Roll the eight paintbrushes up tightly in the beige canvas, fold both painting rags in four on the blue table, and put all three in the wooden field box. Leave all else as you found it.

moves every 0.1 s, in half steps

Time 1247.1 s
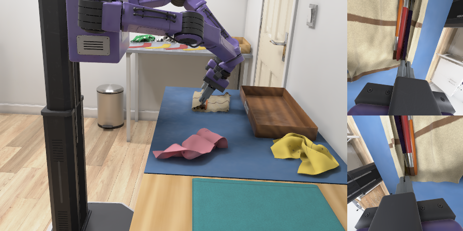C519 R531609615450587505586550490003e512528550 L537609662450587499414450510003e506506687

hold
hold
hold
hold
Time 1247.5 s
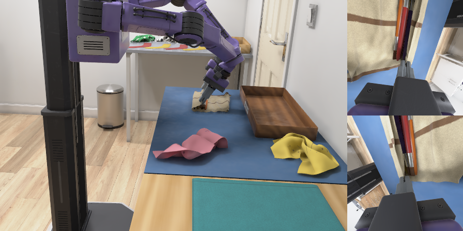C519 R531609615450587505586550490003e512528550 L537609662450587499414450510003e506506687

hold
hold
R504502499 L503504500
R509504498500500500510 L507506499500500500510
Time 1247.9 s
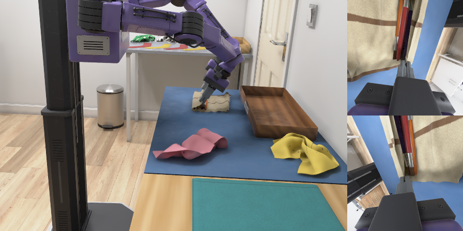C519 R532610615451587505586550490009e512528550 L538610663450587499414451510003e506506687

R513504497500500497500 L513506499500500497509
R517504498501500492505 L517504498499500493509
R520504499500500484500 L521502497498500483500
R524502497500500476504 L526502496497500476504
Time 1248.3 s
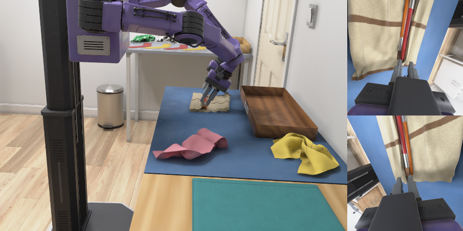C519 R534610614454589505588547490018e512528550 L540611662453588498412454510018e507507687

R533502495498500470500e504476480 L533502495498500470500
R540502494498500467504 L540504494498500467504e489484518
R551502495498500464500 L550502494498500464500
R557500495498500464500 L557500493498500464500
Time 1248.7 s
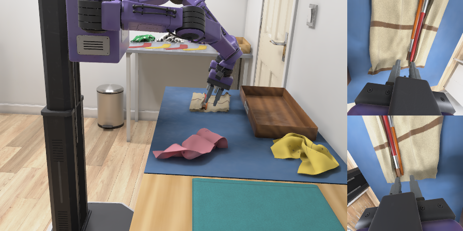C519 R542611613473596505596527490026e513524548 L548611661473596497404473510026e505504689

R556496497498500470500 L556496497498500470500
R550494499499500474504 L550494499499500477504
R548494503500500479500 L548494503500500482500
R549494508500498479500 L549494508500500482500
